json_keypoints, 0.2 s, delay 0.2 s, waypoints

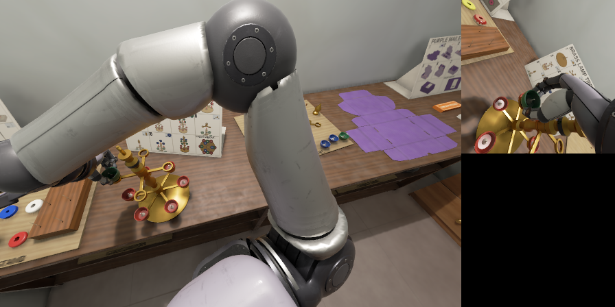R 432 128 212, 0 -1 -100, 99 -14 0, 33, tips 14 16 105, 20 62 106, 5 61 105, -8 36 47. Base. Head -31 54. Camera 114 -38 556, 51 -30 -81, -51 -86 0
{"arm": {"points": [431.8, 128.4, 332.4, 405.5, 131.6, 212.4, 458.0, 124.1, 212.4], "thumb": [13.6, 15.9, 104.6], "index": [20.0, 62.0, 105.5], "middle": [5.1, 61.0, 105.4], "ring": [-8.3, 35.8, 47.2]}, "base": [0.0, 0.0, 0.000], "head": [-0.538, 0.941]}

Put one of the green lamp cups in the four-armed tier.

{"arm": {"points": [432.1, 128.3, 328.4, 412.6, 130.4, 208.4, 450.9, 125.3, 208.4], "thumb": [13.6, 27.9, 102.6], "index": [19.2, 55.1, 104.4], "middle": [5.0, 55.3, 103.5], "ring": [-8.2, 35.0, 47.9]}, "base": [0.2, 0.5, 0.000]}
